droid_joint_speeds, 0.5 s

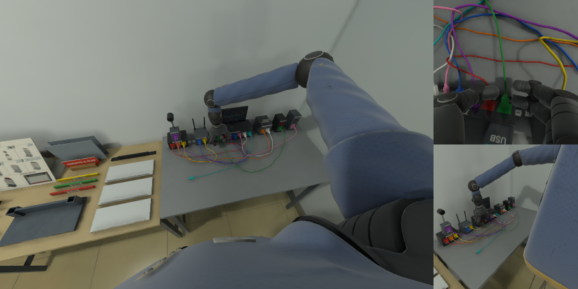R joints 89 28 -115 95 -72 -10 67, 773 -185 848, 6 -16 -98, -1 99 -16, 22, tips 0 -23 158, 15 21 160, -15 22 160. Torso joints 807. Base. Head -12 50. Camera 135 -20 1617, 62 -13 -77, -21 -98 0

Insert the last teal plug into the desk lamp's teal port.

[0.04, -0.02, -0.01, 0.41, 0.13, -0.06, -0.52, 0.85, 0.000, 0.000, 0.000, 0.000, 0.000, 0.000, 0.000, 0.000, 0.000, -0.001, 0.000, 0.000, 0.002, 0.00, 0.00]
